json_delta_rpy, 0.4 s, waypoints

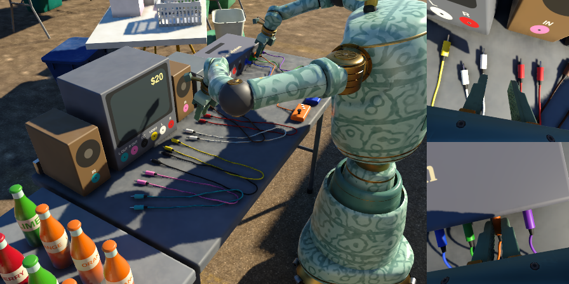R 659 -346 49, 36 0 -93, 0 -100 0, 11. L 563 283 75, 38 -1 -93, 2 -100 2, 32. Base. Camera -149 1225 804, 47 -66 -59, -83 -55 -4

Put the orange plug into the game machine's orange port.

{"right": {"position": {"x": 3.8, "y": 0.2, "z": -0.6}, "rotation": {"roll": -0.1, "pitch": -1.4, "yaw": 0.1}, "grip": 0.00}, "left": {"position": {"x": 1.5, "y": -0.1, "z": -1.0}, "rotation": {"roll": 0.0, "pitch": 0.1, "yaw": 0.0}}, "base": {"forward": 0.1, "left": 0.0, "turn_left": 0.0}}
